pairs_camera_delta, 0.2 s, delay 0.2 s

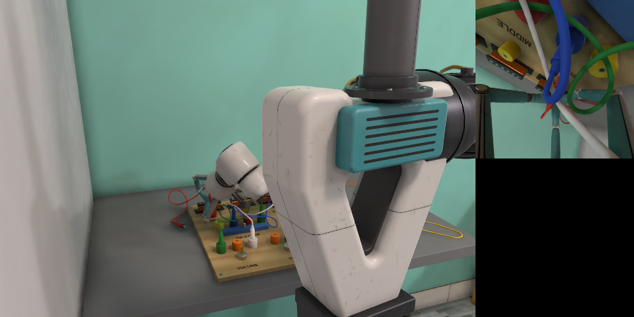R -90 137 1123, -30 44 84, -91 13 -40, 5, tips 0 -12 164, 4 6 165, -5 5 165. Base. Camera 516, -1 -95 -31

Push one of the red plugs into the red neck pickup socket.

position x=+3 y=+3 z=-6 rotation rx=-2.1 ry=+0.4 rz=-1.3 grip=-4 thumb thumb_x=+0 thumb_y=+13 thumb_z=-7 index index_x=-12 index_y=-11 index_z=-10 middle middle_x=+14 middle_y=-10 middle_z=-10 | base forward=+0 left=+0 turn_left=+0.0
